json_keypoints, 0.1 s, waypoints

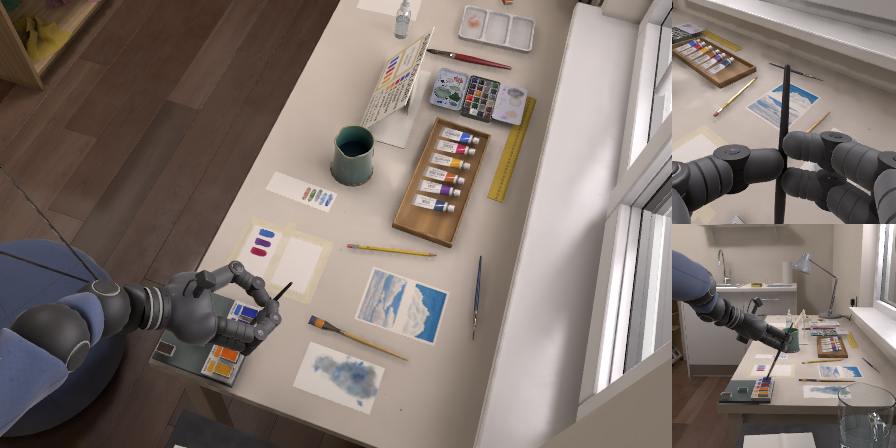R 773 -219 901, 80 30 -52, 35 -94 -1, 0, tips 0 -12 158, 15 8 161, -15 9 161. Base. Camera 864 -619 1823, 0 52 -85, 100 6 4
{"arm": {"points": [677.3, -256.0, 962.9, 769.8, -210.1, 901.1, 776.9, -228.8, 901.0], "thumb": [0.0, -12.0, 158.2], "index": [15.2, 8.4, 160.9], "middle": [-15.2, 9.3, 161.2]}, "base": [0.0, 0.0, 0.000]}

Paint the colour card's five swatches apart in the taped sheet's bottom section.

{"arm": {"points": [692.3, -152.4, 966.9, 771.1, -102.2, 890.9, 779.9, -120.1, 890.8], "thumb": [0.0, 7.0, 141.1], "index": [15.2, -3.8, 153.6], "middle": [-15.2, -0.7, 157.5]}, "base": [0.0, 0.0, -0.001]}
